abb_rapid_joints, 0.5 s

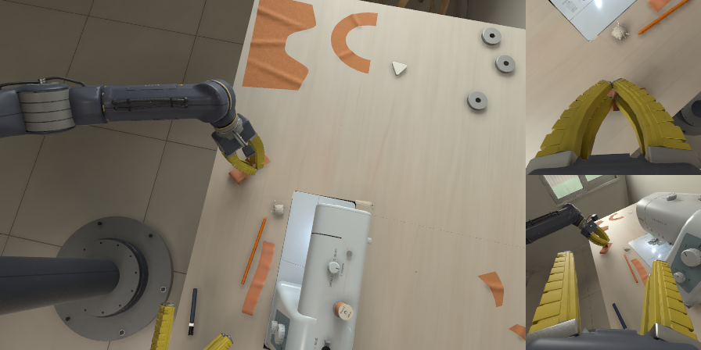R joints -34 36 27 134 -113 40 -18, 409 -378 217, 87 43 -25, 32 -86 -39, 110. L joints 55 -7 -47 39 86 -79 143, 711 -151 38, 3 -58 -82, -100 -7 1, 0. Camera 580 -370 1014, 14 19 -97, 80 -60 0
T_ROB_R: MoveAbsJ [-34.4,35.9,26.5,134.3,-113.5,39.5,-18.0], vmax, fine, tool0;
T_ROB_R: g_MoveTo 110.1;
T_ROB_L: MoveAbsJ [54.6,-7.0,-47.0,39.2,85.9,-78.8,142.7], vmax, fine, tool0;
T_ROB_L: g_MoveTo 0.5;

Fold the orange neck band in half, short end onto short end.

T_ROB_R: MoveAbsJ [-34.4,35.9,26.5,134.3,-113.3,39.5,-18.1], vmax, fine, tool0;
T_ROB_L: MoveAbsJ [54.4,-7.0,-47.1,39.4,85.3,-78.0,142.4], vmax, fine, tool0;
T_ROB_L: g_MoveTo 0.0;
